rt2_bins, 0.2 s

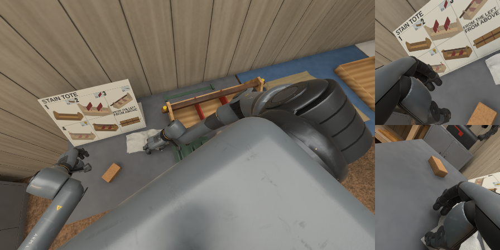R 405 -34 21, 6 16 -99, 33 93 17, 45, tips 17 18 123, 27 80 125, 6 80 125, -13 40 67. L 465 233 197, 0 -1 -100, -100 7 0, 46, tips 17 -16 123, 26 -78 125, 6 -78 124, -13 -40 66. Base. Head -36 64. Camera 99 -35 848, 36 -26 -90, -58 -81 0

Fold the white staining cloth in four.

0 126 119 128 128 128 128 120 128 127 128 128 128 128 128 128 128 128 128 128 128 128 128 128 128 128 132 128 128 128 128 128 128 128 128 128 128 128 128 128 128 128 128 128
